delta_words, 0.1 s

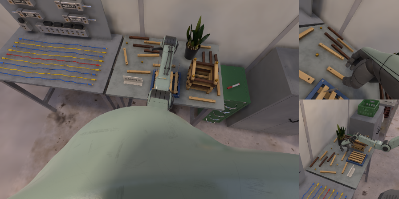R 94 761 713, 0 100 -2, 6 2 100, 36, tips 20 29 149, 31 84 150, 8 84 150, -14 48 80. Base. Camera 878, 0 90 44, 100 0 0

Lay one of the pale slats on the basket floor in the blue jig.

R right 5 down 34 away 9 tipaway 1t500500500i500500500m500500500r501500500 B500500500
